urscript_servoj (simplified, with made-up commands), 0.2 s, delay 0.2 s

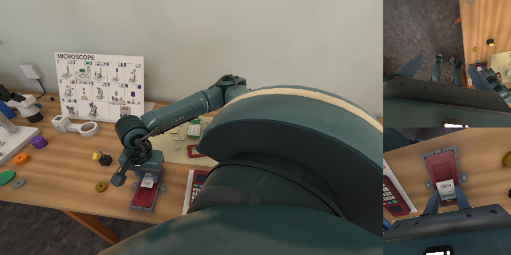R joints 58 59 -76 129 -111 90 -48, 333 -213 822, 1 0 -100, 90 43 1, 37. L joints 121 24 -98 83 -63 98 -122, 471 96 1120, 0 0 -100, 0 -100 0, 110. Torso joints 353. Base. Head -57 43. Camera 75 -69 1286, 40 -61 -68, -84 -55 0
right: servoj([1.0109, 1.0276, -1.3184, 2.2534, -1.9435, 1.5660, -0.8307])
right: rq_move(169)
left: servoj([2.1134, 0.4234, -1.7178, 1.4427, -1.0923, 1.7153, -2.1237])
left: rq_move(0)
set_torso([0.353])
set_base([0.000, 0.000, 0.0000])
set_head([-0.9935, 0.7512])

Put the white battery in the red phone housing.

right: servoj([1.0084, 1.0170, -1.3188, 2.2606, -1.9467, 1.5672, -0.8153])
right: rq_move(183)
set_base([0.000, 0.000, -0.0001])
set_head([-0.9920, 0.7500])
